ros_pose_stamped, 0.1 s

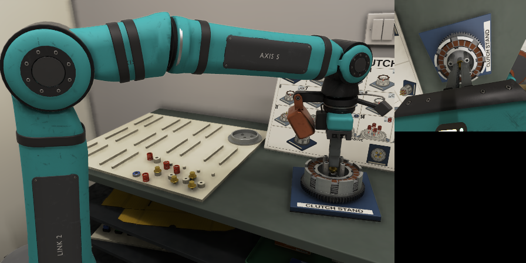R 460 -472 947, 0 0 -100, -100 -7 0, 6. Camera -292 -443 1312, 86 35 -37, 35 -94 -6
pose: {position: {x: 0.4596, y: -0.4716, z: 0.9473}, orientation: {x: -0.731, y: 0.682, z: 0.000, w: 0.001}}
gripper: {position: 0.0062}

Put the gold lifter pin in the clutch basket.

pose: {position: {x: 0.4595, y: -0.4716, z: 0.9428}, orientation: {x: -0.731, y: 0.682, z: 0.000, w: 0.002}}
gripper: {position: 0.0002}
